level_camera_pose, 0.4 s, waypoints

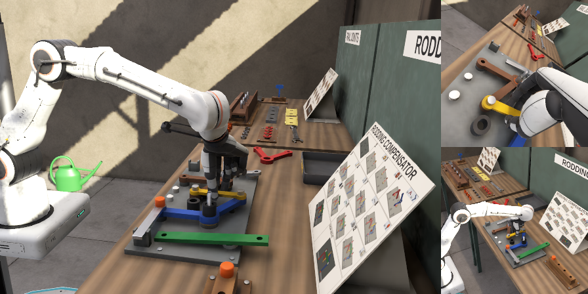R -2 433 934, 0 100 0, 33 0 94, 17, tips 21 46 176, 33 82 178, 9 86 178, -14 57 90, -30 57 81. Base. Camera 1341, 1 31 95, 100 -2 0
R499608484500600500533500594017t500500500i500500500m500500500r500500500l500500500 B500500500

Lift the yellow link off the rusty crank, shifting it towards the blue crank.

R500605484493600502534501594002t503529490i498486495m499485494r500501494l500502495
